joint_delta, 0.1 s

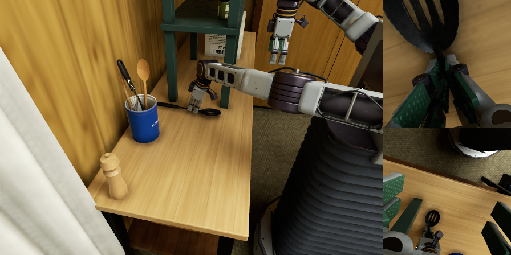R joints 120 61 -94 129 -65 98 -111, 385 -195 1144, 0 0 -100, 0 100 0, 112. L joints 87 -19 -113 35 -82 59 -129, 698 -202 865, 28 -14 -95, 9 99 -11, 8. Torso joints 336. Camera 510 714 1514, 16 -75 -64, -98 -21 0

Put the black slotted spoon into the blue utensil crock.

R501499500501501500501500 L532537482594483498621492
